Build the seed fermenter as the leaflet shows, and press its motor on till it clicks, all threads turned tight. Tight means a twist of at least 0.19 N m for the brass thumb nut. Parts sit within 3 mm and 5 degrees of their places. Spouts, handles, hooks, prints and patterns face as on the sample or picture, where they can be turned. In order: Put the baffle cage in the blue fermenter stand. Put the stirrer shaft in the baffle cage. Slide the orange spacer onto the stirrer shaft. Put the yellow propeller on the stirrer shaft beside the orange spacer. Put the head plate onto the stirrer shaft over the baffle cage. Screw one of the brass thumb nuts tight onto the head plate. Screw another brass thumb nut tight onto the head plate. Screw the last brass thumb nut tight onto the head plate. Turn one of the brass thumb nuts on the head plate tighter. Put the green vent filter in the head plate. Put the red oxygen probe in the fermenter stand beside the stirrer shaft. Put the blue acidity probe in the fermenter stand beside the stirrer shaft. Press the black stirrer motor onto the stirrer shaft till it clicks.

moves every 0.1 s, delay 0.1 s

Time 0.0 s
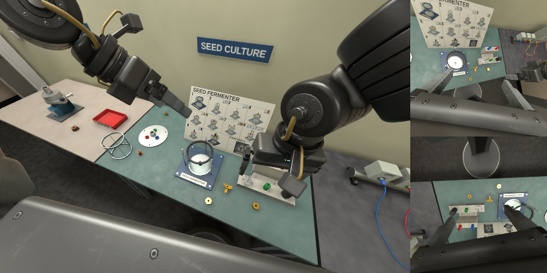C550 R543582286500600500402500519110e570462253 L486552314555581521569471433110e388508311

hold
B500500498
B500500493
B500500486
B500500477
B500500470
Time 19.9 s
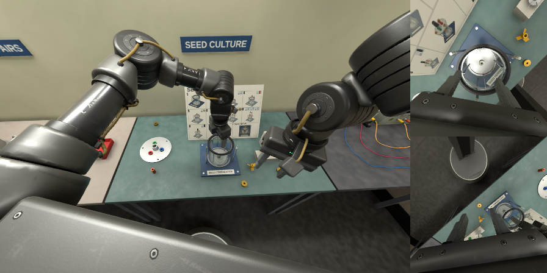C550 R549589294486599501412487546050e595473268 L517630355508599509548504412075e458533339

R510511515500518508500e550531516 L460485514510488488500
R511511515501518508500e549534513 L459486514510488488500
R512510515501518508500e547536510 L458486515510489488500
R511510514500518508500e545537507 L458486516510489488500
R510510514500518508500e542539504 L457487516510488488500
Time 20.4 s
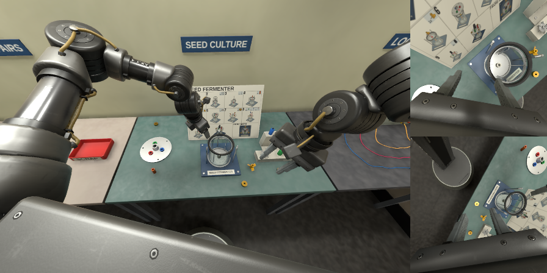C550 R554594301474596508432476569050e616487274 L499623362523593528564507424075e431531339

R509509514500517508500e539539501 L456488516510488488500
R510509514500518509500e534536498 L454488516510488488500
R510509514501518509500e526529495 L455487515510488488500
R509509513501518508500 L457488514510489489500
R509508513500518508500e521526493 L459489514509490490500
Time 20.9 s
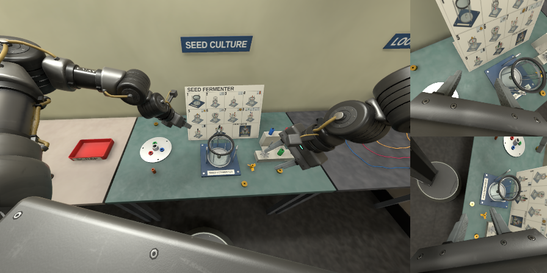C550 R559599308463591518462468587050e634506274 L476616370533580550580504441075e398535329

R510508514500518508500e523530493 L466491512507492492500
R511509514500518509500e519527492 L477494508505494494500
R512509514500518509500 L488496505503497497500
R512509514500518509500
R511509514500518508500
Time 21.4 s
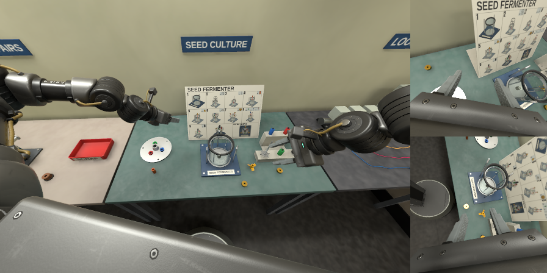C550 R564603316457585530497465594050e645518270 L462613374535571561586500450075e380541318

R510509514500518508500
R510509514501518508500
R511509514501518508500
R511509514500518509500e511524492
R512509514500518509500e511526492
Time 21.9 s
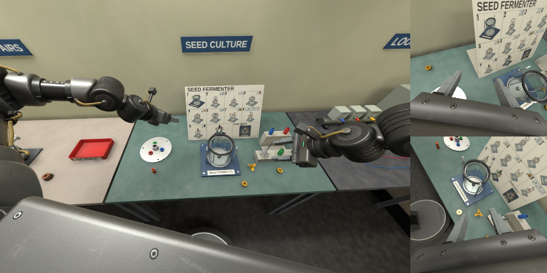C550 R570608323457579544532467589050e651528266 L463613374535571561586500450075e380541318

R512509514500518509500e508520493
R512509515500518508500
R512510515500518508500
R512510515501517508500
R513510515501517508500
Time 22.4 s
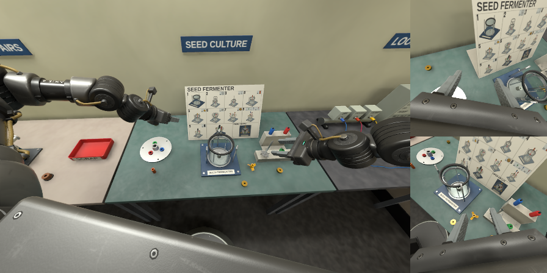C550 R576613331462573557563475574050e654538264 L463612374535571561586500450075e380541318

R514511515500518509500
R514511516500518509500
R514512517500518508500
R513512517500518508500
R513514517500518508500
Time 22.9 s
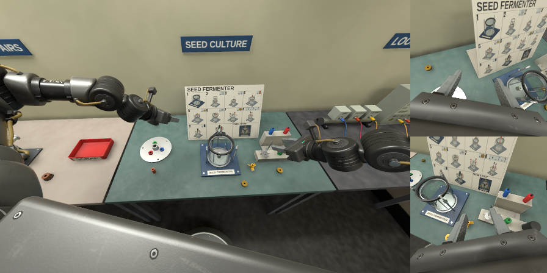C550 R584619340472567569588488547050e655547264 L463612374535571561586500450075e380541318

R513514517501518509500e497511508
R513514516501517508500e497511509
R509513514500514506500
R503511511500508504500
R500507507
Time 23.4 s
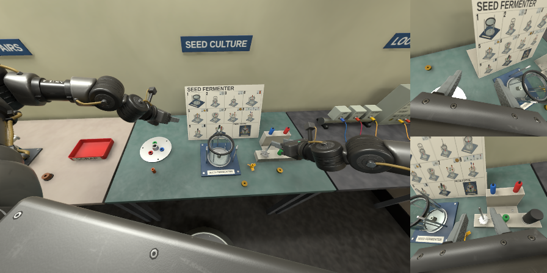C550 R589626348483565574597499523050e653551268 L463612374535571561586500450075e380541318

R499504502500501500500
hold
hold
hold
R500504503500500500472
R499508507
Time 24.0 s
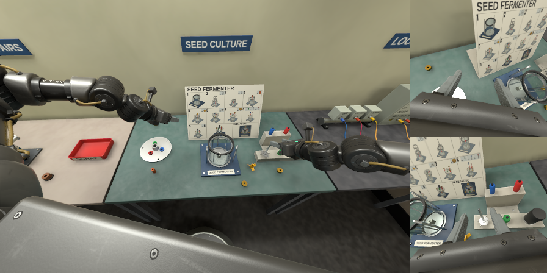C550 R588627349484564575598500522050e652553270 L463612374535571561586500450075e380541318

R498513510
R497516512
R497515512501500500500
R498513510
R498511509
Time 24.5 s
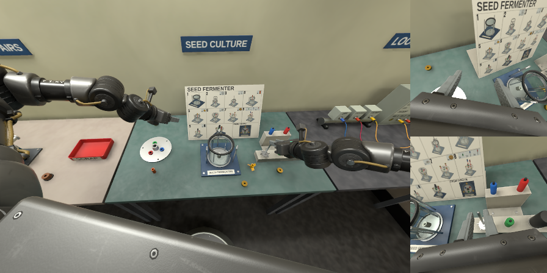C550 R587634354484564575598500522022e650558274 L463612374535571561586500450075e380541318

R499509507
R499505504
hold
hold
R500499499500500500478
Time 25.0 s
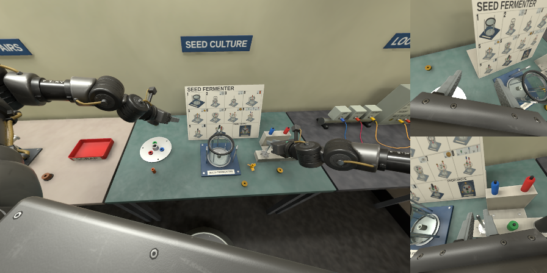C550 R587638357484564575598500522022e648561276 L463612374535571561586500450075e380541318

hold
R500500500
hold
hold
hold
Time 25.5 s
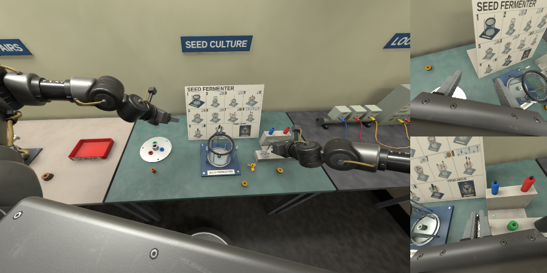C550 R587637357484564575598500522006e648560276 L463612374535571561586500450075e380541318

R500499500
R501494500
R501486500
R500475500e503480499
R497466500e500473501
R488460499
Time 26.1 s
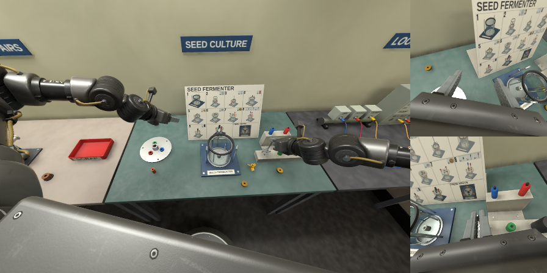C550 R587631357483564575598500522006e648557275 L463613374535571561586500450075e380541318

R477458499
R465462500
R457467500e471467531 L499500500
R452473499e461467538
R450477499e454465538
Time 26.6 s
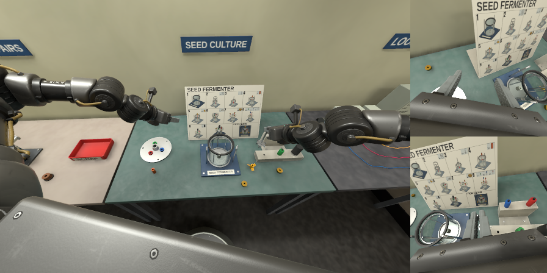C550 R569610356483564575598500522006e637538288 L462613374535571561586500450075e380541318

R448479499
R448481499
R447482499
R448483499e438472524
R448486498e438475519
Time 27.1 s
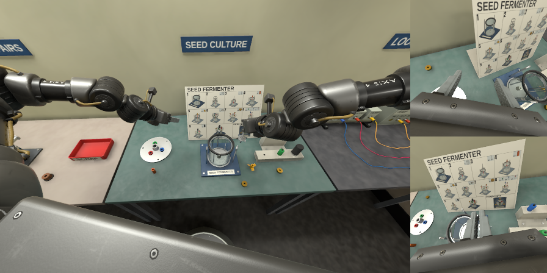C550 R545602356483564575598500522006e614525302 L462613374535571561586500450075e380541318

R450490498e440481515
R459497498e452491511
R471505499e466499508
R485517500
R496526500
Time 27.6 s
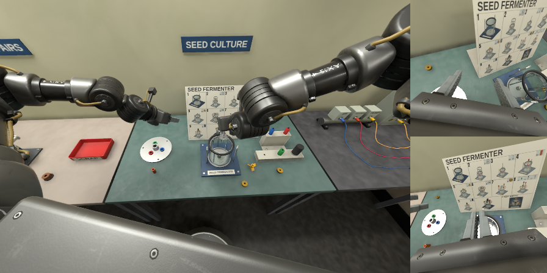C550 R524600355484564575598500522006e587518309 L463613374535571561586500450075e380541318

R500534500
R501537500
R500539500
R500537499
R500529499e503524503
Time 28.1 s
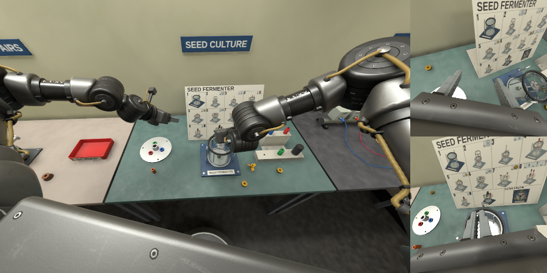C550 R523620355484564575598500521006e584536315 L462613374535571561586500450075e380541317

R500519499e502515501
R500509499e501507500
Re500502500
hold
hold
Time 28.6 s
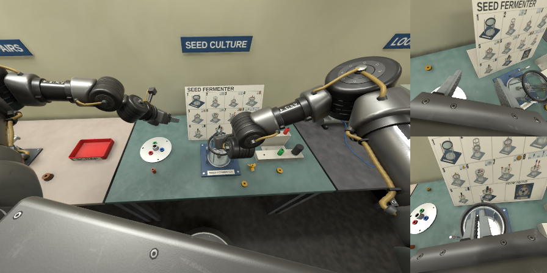C550 R523625355483564575598500522006e584541315 L462613374535571561586500450075e380542318

R501503500
R501506500
R501508500
R500508500
R500507500
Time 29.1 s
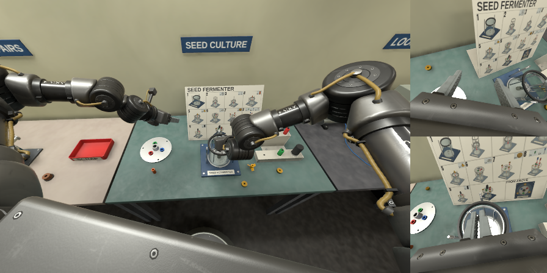C550 R523628355484564575598500522006e584542315 L462613374535571561586500450075e380541318

R500507500
R501507500
R501507500
R500507500
R500507500
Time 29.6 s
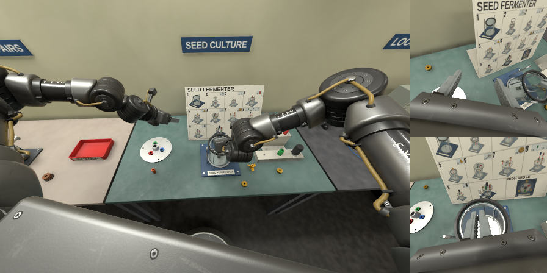C550 R523632355483564575598500522006e585546316 L462613374535571561586500450075e380541318

R500507499
R500507500
R500504500
hold
hold
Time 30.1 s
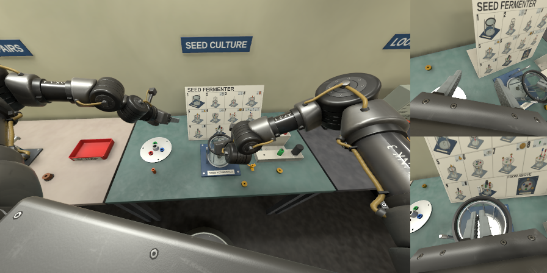C550 R523635355484564575598500521006e585549316 L462613374535571561586500450075e380542318

hold
R500501500499500500516
hold
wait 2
R501496499 L499501497500499500475
R501490497e498491501 L496504493499499500500
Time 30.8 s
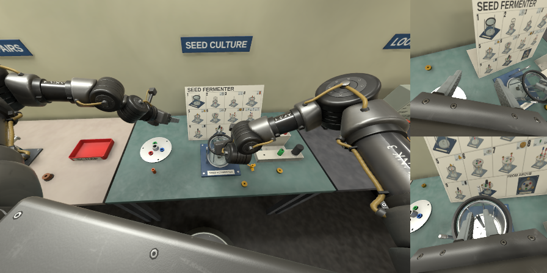C550 R523635355484564575598500521022e585548316 L462613374535571561586500450075e380542318

R501483496e497485500 L491510485497498501500
R501476494e498479498 L485517475496497502500
R507474494e504477497 L481523466494496503500
R516478494 L478527460493495503500
R530483495499500500500 L477529458492494503500
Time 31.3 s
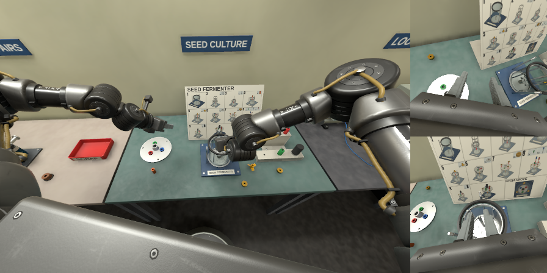C550 R525625353483564575598500522022e585540315 L457619364531575558588500453050e377543315

R544486496498500500500 L476531458492494504500
R553488497497500499500 L477530459492494504500e494507495
R556489497 L477531458492494504500e493513494
R555490497498499500500 L477531459492494504500e492520493
R556491497498499500500 L476533460491494504500
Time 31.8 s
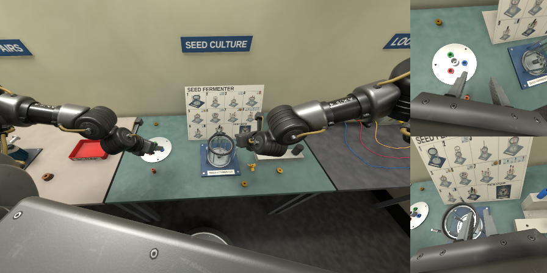C550 R546618351484567573598500522022e610534306 L445635343521584550593499463050e372549311

R556492497498500500500e560502455 L479532465492495504500
R556493497498500499500e552502454 L483530473493495503500
R554494498498500499500e545502454 L489525483495496502500e498516496
R550494499498500500500e537503456 L496518495497498501500e500515497
R541495499e528503464 L499512501e501512498
